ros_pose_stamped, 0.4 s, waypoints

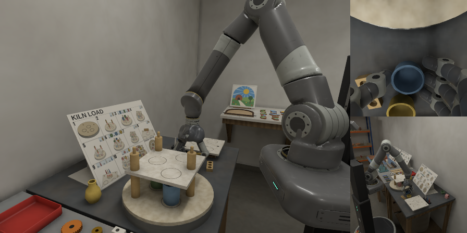R 398 -244 37, 0 -1 -100, 94 -33 1, 48, tips 0 -38 176, 30 31 178, 0 33 179, -30 30 178. Base. Camera 361 559 441, 13 -96 -24, -99 -14 2
pose: {position: {x: 0.3975, y: -0.2442, z: 0.0366}, orientation: {x: 0.817, y: 0.577, z: -0.001, w: 0.004}}
gripper: {position: 0.0480}
thumb: {thumb_x: 0.0000, thumb_y: -0.0380, thumb_z: 0.1763}
index: {index_x: 0.0303, index_y: 0.0305, index_z: 0.1780}
middle: {middle_x: 0.0000, middle_y: 0.0333, middle_z: 0.1788}
ring: {ring_x: -0.0303, ring_y: 0.0304, ring_z: 0.1782}
base: {forward: 0.0000, left: 0.0000, turn_left: 0.000}

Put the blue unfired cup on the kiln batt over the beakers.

pose: {position: {x: 0.3972, y: -0.2435, z: 0.0481}, orientation: {x: 0.817, y: 0.576, z: 0.004, w: 0.001}}
gripper: {position: 0.0315}
thumb: {thumb_x: 0.0000, thumb_y: -0.0295, thumb_z: 0.1742}
index: {index_x: 0.0303, index_y: 0.0264, index_z: 0.1767}
middle: {middle_x: 0.0000, middle_y: 0.0251, middle_z: 0.1765}
ring: {ring_x: -0.0303, ring_y: 0.0262, ring_z: 0.1769}
base: {forward: 0.0007, left: 0.0000, turn_left: 0.000}
